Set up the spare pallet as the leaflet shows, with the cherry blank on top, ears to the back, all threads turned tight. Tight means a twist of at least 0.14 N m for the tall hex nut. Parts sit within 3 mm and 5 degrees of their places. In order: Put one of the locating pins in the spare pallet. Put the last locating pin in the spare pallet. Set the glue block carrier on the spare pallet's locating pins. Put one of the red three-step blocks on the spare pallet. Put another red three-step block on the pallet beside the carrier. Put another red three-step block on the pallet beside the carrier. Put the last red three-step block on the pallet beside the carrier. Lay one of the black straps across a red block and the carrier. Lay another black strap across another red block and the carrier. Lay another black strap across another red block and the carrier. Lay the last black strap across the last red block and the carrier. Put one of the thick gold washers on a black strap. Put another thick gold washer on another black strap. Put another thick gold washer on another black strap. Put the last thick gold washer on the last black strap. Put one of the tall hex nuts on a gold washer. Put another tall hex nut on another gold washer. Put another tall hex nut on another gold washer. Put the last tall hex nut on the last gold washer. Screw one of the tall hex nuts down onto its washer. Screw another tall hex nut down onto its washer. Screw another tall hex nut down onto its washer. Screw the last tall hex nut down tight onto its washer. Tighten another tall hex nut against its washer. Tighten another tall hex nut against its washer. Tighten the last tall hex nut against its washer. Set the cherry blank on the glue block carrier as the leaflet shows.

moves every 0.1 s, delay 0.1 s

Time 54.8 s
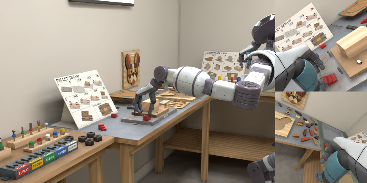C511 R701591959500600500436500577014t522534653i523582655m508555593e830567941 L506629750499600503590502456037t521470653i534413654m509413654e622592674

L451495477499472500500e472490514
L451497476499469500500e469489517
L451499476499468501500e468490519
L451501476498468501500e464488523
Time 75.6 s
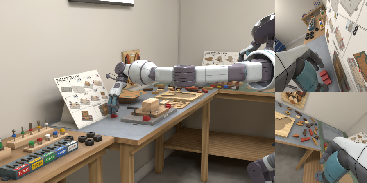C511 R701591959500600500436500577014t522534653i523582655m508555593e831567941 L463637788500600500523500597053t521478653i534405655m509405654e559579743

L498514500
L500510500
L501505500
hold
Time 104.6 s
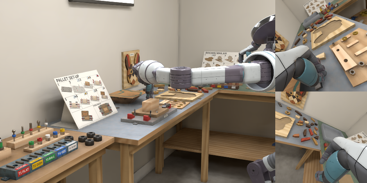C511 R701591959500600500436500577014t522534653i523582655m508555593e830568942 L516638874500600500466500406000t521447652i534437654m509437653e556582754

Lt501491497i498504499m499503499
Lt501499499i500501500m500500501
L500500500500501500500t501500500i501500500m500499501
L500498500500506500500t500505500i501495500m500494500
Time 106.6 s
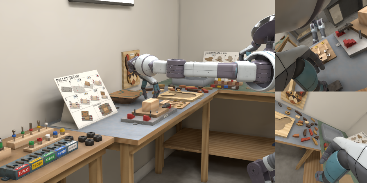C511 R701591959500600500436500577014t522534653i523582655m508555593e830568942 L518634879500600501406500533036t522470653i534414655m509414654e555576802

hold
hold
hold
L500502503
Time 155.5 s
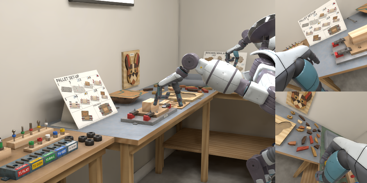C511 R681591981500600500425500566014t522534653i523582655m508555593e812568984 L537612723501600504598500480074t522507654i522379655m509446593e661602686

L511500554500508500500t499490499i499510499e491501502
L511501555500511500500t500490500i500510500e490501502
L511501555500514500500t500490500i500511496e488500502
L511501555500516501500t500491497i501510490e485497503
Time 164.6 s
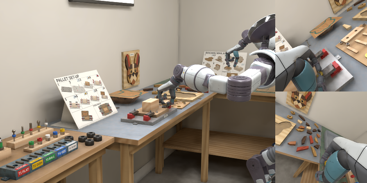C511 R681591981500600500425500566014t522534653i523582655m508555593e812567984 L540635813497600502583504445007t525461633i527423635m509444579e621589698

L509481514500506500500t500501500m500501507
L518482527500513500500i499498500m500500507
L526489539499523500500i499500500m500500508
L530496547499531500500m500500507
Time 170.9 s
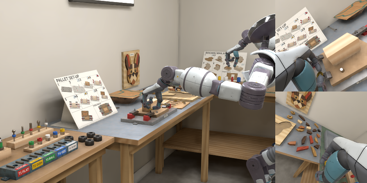C511 R681591981500600500425500566014t522534653i523582655m508555593e812568984 L516631764496600502590504456006t525461633i527425636m509445579e636597692

L499502500
L499503500
L499503500
L499502500
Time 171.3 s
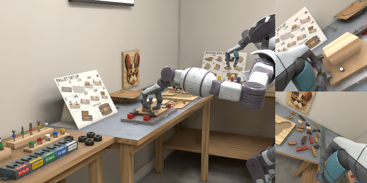C511 R681591981500600500425500566014t522534653i523582655m508555593e812568984 L516632764496600502590504456006t525461633i527425636m509445579e636596692

L500501500
L501501500
L500501501
L500501501
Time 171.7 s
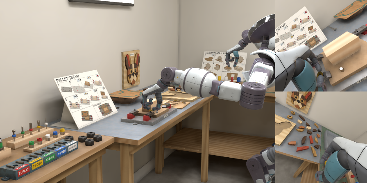C511 R681591981500600500425500566014t522534653i523582655m508555593e812568984 L516633764496600502590504456006t525461633i527425636m509445579e636596692

hold
L500502500
L500503500
L500505500
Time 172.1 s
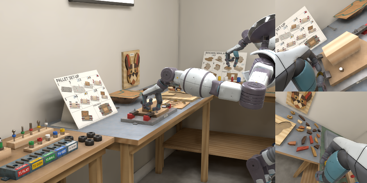C511 R681591981500600500425500566014t522534653i523582655m508555593e812568984 L516633765496600502590504456006t525461633i527425636m509445579e636596692

L500506500
L500506500
hold
hold
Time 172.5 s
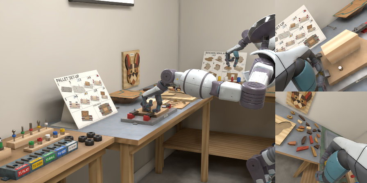C511 R681591981500600500425500566014t522534653i523582655m508555593e812568984 L516635765496600502590504456006t525461633i527425636m509445579e636596692

L500500500
hold
Lt499496499i500505498
Lt500499500i500502499
Lt500501500i500499500
hold
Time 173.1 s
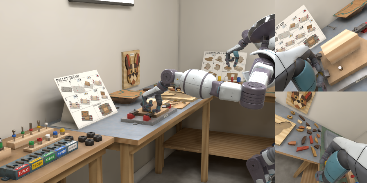C511 R681591981500600500425500566014t522534653i523582655m508555593e812568984 L516636765496600502590504456006t524461633i526425636m509445579e636596692

L500499500t500502500i500498500
L501490500t500502500i500496500m500501505e499503501
L502478503t500501500m500500507e496501502
L506466513500501500500m500499509e492497503
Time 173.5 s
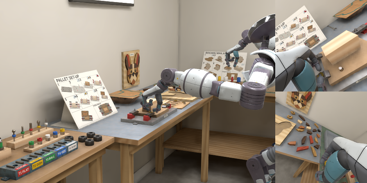C511 R681591981500600500425500566014t522534653i523582655m508555593e812568984 L516633765496600502590504456009t524463633i527422636m509446581e636597692

L512461525500503500500m500500508e489496504
L519464538500505500500m500501506e487495505
L522472545500507499500m500501504e486493505
L524479550500509499500e484492506
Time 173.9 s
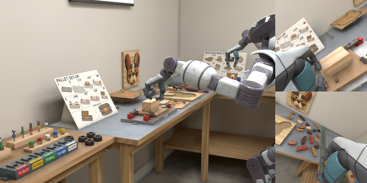C511 R681591981500600500425500566014t522534653i523582655m508555593e812568984 L522618776496600502588505452010t524463633i527420636m509446591e633595693

L525484551500510500500e481493509
L526488552500511500500e480493510
L526491553500511499500m500500501e480490509
L526494553500511499500e478489511
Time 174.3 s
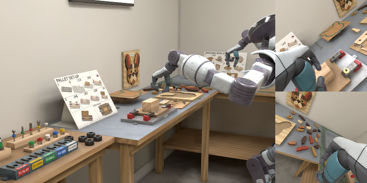C511 R681591981500600500425500566014t522534653i523582655m508555593e812568984 L533612797496600502580504440009t524463633i527420636m509446592e625592696

L526497553501511499500e477490513
L526499553501512500500e476490515
L526500553501512500500e475488516
L526502553501511499500e474486517
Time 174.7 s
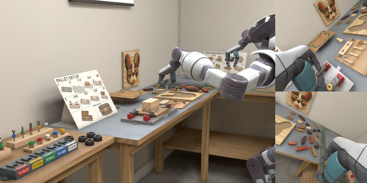C511 R681591981500600500425500566014t522534653i523582655m508555593e812568984 L543610819497600502569504428009t524463633i527420636m509446593e616588702

L526504553501511499500e472485520
L526506553500511500500
L526508553500512500500
L526511552501512500500
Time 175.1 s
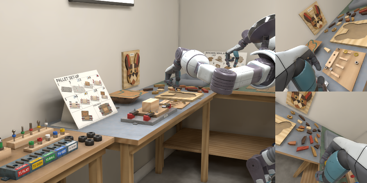C511 R681591981500600500425500566014t522534653i523582655m508555593e812568984 L554612841497600502557503418009t524463633i527420636m509446593e604582710

L525514552501511500500
L524517551501511500500
Re500500499 L524521550501511499500e471486534
L523527547501509499500
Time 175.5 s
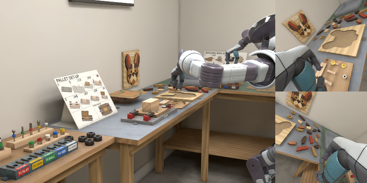C511 R681591981500600500425500566014t522534653i523582655m508555593e812568984 L565618863498600503542504410009t524463633i527420636m509446593e591576723

L521531543501507500500
L517539533501505500500
L512540523501504500500
L506533511
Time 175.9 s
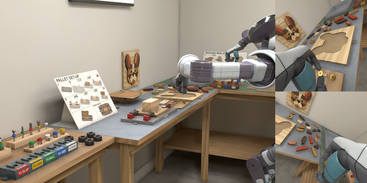C511 R681591981500600500425500566014t522534653i523582655m508555593e812568984 L572630878499600503534503406009t524463633i527420636m509446593e580573737

L502522504
L500511500
hold
hold
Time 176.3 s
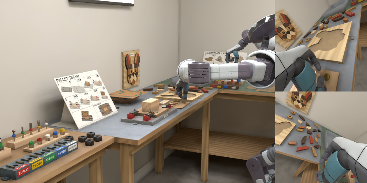C511 R681591981500600500425500566014t522534653i523582655m508555593e812568984 L574640881499600504533504406009t524463633i527420636m509446593e578575740

hold
hold
L504504500
L509508501e499499501
L509512501e498498504
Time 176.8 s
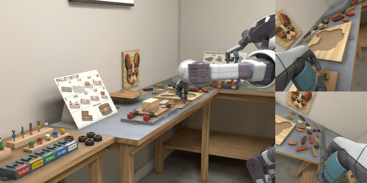C511 R681591981500600500425500566014t522534653i523582655m508555593e812568984 L575641881499600504533504406009t524463633i527420636m509446593e578575740

L505513501e498499504
L502512500e499503502
L501507500
L500504499
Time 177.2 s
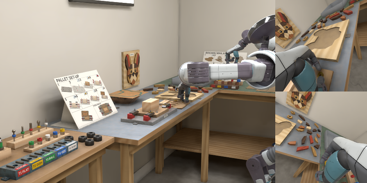C511 R681591981500600500425500566014t522534653i523582655m508555593e812568984 L577646881499600504533504406009t524463633i527420636m509446593e578575741

hold
Li499501500
hold
Lt500499501i500502500
Lt500496500i501505500
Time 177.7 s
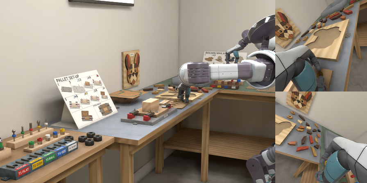C511 R681591981500600500425500566014t522534653i523582655m508555593e812568984 L577646881499600504533504406009t524463633i526421635m509446593e578575741

hold
Li501505500
Lt500501500i500501500
Lt500499499i500503499m500500498
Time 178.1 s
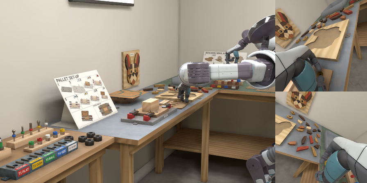C511 R681591981500600500425500566014t522534653i523582655m508555593e812568984 L577646881499600504533504406005t524461633i527425636m509446593e578575741

Lt500496498i500504498m500501496
Li501504498
L500501500t501494498i501506498m500500496
L500498500m500500496
L500493500m500500496
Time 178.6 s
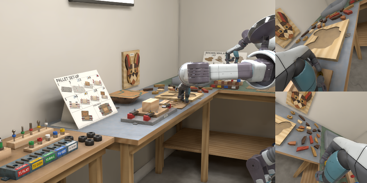C511 R681591981500600500425500566014t522534653i523582655m508555593e812568984 L577646881499600504533504406005t524461633i527425635m509446588e578575741

L499485499m500500496
L498476497
L491465488500498500500m500500496
L483458478500497500500
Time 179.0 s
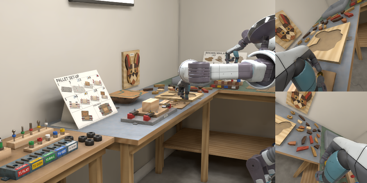C511 R681591981500600500425500566014t522534653i523582655m508555593e812568984 L576639880499600504533504406005t524461633i527425636m509446583e579574740

L475460468500495500500m500499497
L471467462499493500500
L467475458499491500500
L465480457500489500500m500499498
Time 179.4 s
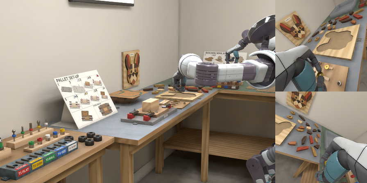C511 R681591981500600500425500566014t522534653i523582655m508555593e812568984 L566624867498600504541504409005t524461633i527425636m509445580e586575729

L464484456500489500500
L464486455499489500500
L464489455499489500500
L464491455499488500500
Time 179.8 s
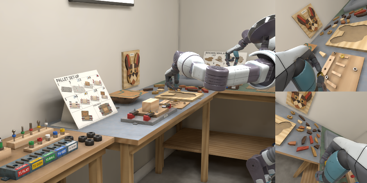C511 R681591981500600500425500566014t522534653i523582655m508555593e812568984 L551617848498600504554504416006t524461633i527425636m509445578e596579717

L464493454499488500500
L464495454499489500500
Re500500501 L463496454500489501500e517510486
L463498454500489501500e515510489
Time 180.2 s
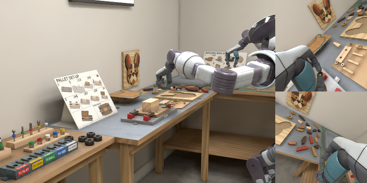C511 R681591981500600500425500566014t522534653i523582655m508555593e812568984 L536614829498600503567504426006t524461633i527425636m509445578e605581709

L463499454500489501500e513509491
L464501454499489500500e511506492
L464503454499489500500
L464504454499489501500
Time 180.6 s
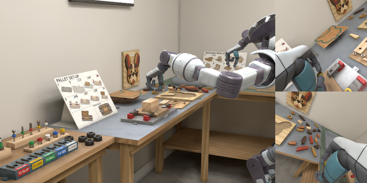C511 R681591981500600500425500566014t522534653i523582655m508555593e812568984 L521614810498600503578504437006t524461633i527425636m509445578e610585705

L464507454499489501500
L464509455500489501500e505503497
L464513456500490501500e502504499
L466517457499492501500e502503499
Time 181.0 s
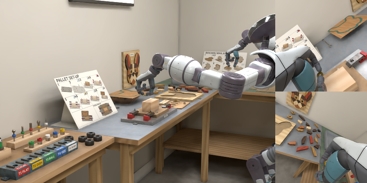C511 R681591981500600500425500566014t522534653i523582655m508555593e812568984 L506617791497600503587504450006t524461633i527425636m509445578e613586703

L470523463499495501500e500501500
L476527470500497501500
L486526482
L494519493
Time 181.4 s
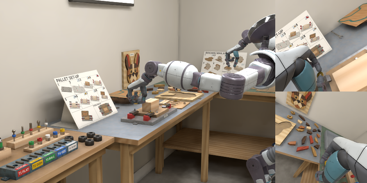C511 R681591981500600500425500566014t522534653i523582655m508555593e812568984 L495627776497600502590504456006t524461633i527425636m509445578e614587703

L499510500
hold
hold
hold
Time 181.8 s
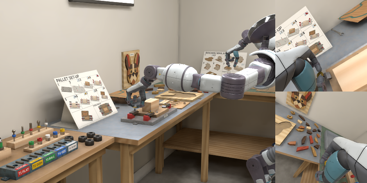C511 R681591981500600500425500566014t522534653i523582655m508555593e812568984 L494631776496600502590504456006t524461633i527425636m509445578e614587702

L500501500
L499502499
L498503498
L498503498
L499503499
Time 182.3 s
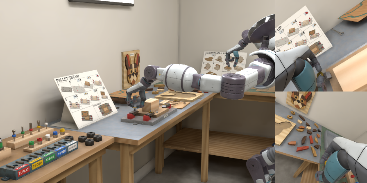C511 R681591981500600500425500566014t522534653i523582655m508555593e812568984 L493632775496600502590504456006t524461633i527425636m509445578e614587702

L500502500
L500501501
L501501501
hold
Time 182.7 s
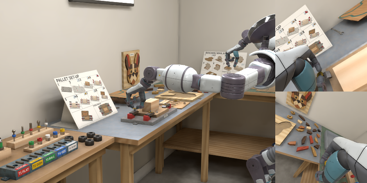C511 R681591981500600500425500566014t522534653i523582655m508555593e812568984 L493633775496600502590504456006t524461633i527425636m509445578e614587702

L500501500
hold
L500501501
L500502500
L500504500
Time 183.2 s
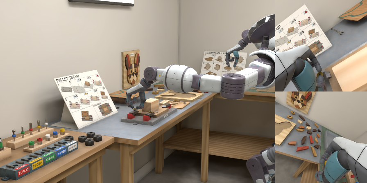C511 R681591981500600500425500566014t522534653i523582655m508555593e812568984 L493633776496600502590504456006t524461633i527425636m509445578e614587702

L500506500
L500506500
L500505500
hold
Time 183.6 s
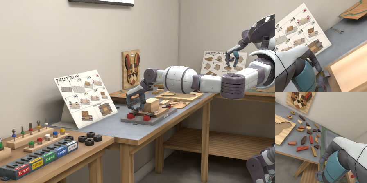C511 R681591981500600500425500566014t522534653i523582655m508555593e812568984 L493635776496600502590504456006t524461633i527425636m509445578e614586702

hold
Lt501496499i501504498
Lt500499499i500502499
Lt500501500i500499500
L500499500
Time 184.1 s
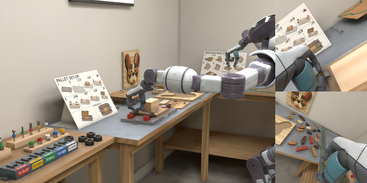C511 R681591981500600500425500566014t522534653i523582655m508555593e812568984 L493636776496600502590504456006t524461633i527425636m509445578e614586702

L500490500t500501500i500498500
L502478502t500502500i500497500m500501502
L508466512500502500500i499496500m500501507e496501503
L515461524499504500500t500501500m500502509e494500504
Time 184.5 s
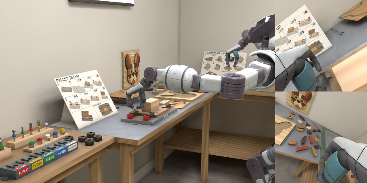C511 R681591981500600500425500566014t522534653i523582655m508555593e812568984 L494632776496600502590504456008t524462633i527423636m509445579e614586702

L521464536499508500500m500501509e493499505
L525472543500511499500m500500507
L527479547500515499500m499499505
L529485549500517499500
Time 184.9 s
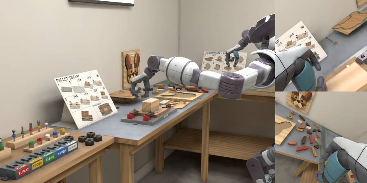C511 R681591981500600500425500566014t522534653i523582655m508555593e812568984 L502617789496600502585504447010t524463633i526420636m509447590e612586704

L530488549500518500500
L530491550500519500500m500500501
L530493551500520499500
L530497551501519499500
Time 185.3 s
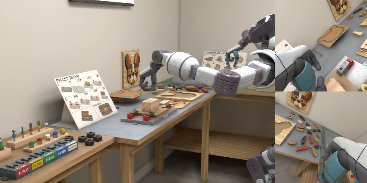C511 R681591981500600500425500566014t522534653i523582655m508555593e812568984 L514611809496600502569504428010t524463633i526420636m508446592e607583707

L530498551501519499500i500501499
L530500551500519499500
L530502551500519499500
L530504551501519499500
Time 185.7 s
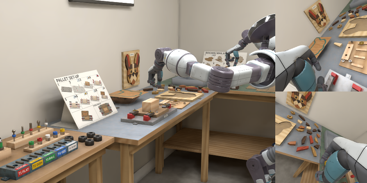C511 R681591981500600500425500566014t522534653i523582655m508555593e812568984 L526610830497600503547504412010t524463633i526421635m508446593e600579713

L530506551501519499500
Re500500499 L530507551501519500500e477488526
L530510551500519500500e477488528
L530512550500519499500e477487532
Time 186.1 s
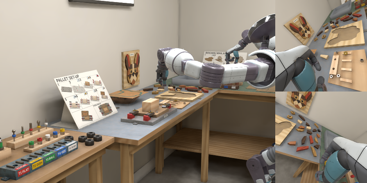C511 R681591981500600500425500566014t522534653i523582655m508555593e812568984 L539612851499600503522504402010t524463633i526421635m508446593e591575723

L529517549500518499500e476490533
L528519548501517499500e477492534
L528525545501515499500e478495536
L525530542501513500500e480498534
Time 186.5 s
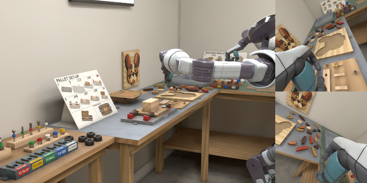C511 R681591981500600500425500566014t522534653i523582655m508555593e812568984 L551618871500600503496503400010t524463633i526421635m508446593e581570737

L520536533501509500500e484502528
L514539524501505500500e489505521
L507533512
L503521504501501500500
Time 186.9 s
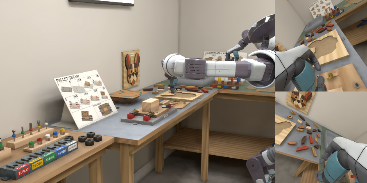C511 R681591981500600500425500566014t522534653i523582655m508555593e812568984 L560633886501600503482503402010t524463633i526421635m508446593e574570749

L501510499
L500503499500500500500
hold
hold
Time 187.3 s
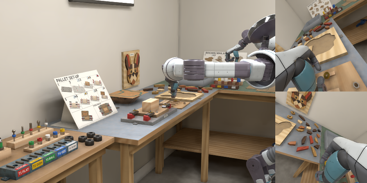C511 R681591981500600500425500566014t522534653i523582655m508555593e812568984 L560638886501600504481504402010t524463633i526421635m508446593e573572750

L505504499
L510508498
L510512498
L506513499
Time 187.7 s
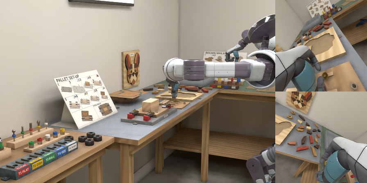C511 R681591981500600500425500566014t522534653i523582655m508555593e812568984 L562640886501600504481504402010t524463633i526421635m508446593e573573750

L503512499
L501508500
L500504500
hold
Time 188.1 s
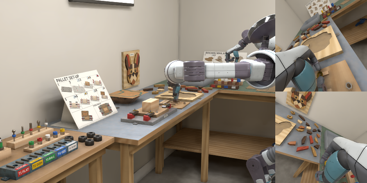C511 R681591981500600500425500566014t522534653i523582655m508555593e812568984 L564644886501600504481504402010t524463633i526421635m508446593e573574749

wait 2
Lt500497500i500503500
Lt500496500i500505500
Lt500496500
Lt500497500i501505500
